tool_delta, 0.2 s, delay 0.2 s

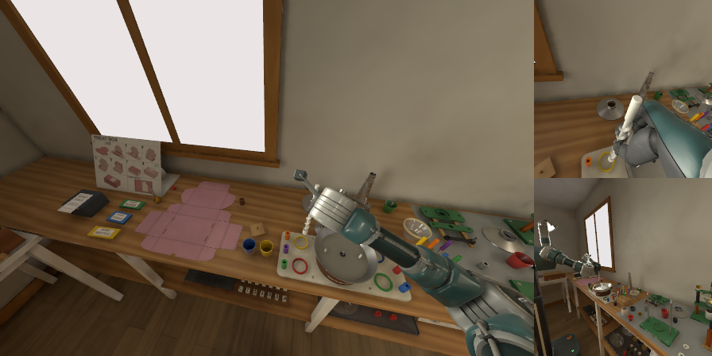R 147 463 374, -28 91 30, 73 0 68, 4, tips 15 33 124, 16 61 125, 6 45 63, -10 42 56, -22 42 51. Base. Camera 727, 0 66 75, 100 0 0

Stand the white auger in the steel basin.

R419541453503500492496t502515495i502484494m500500500r500500500l500500500 B500500500
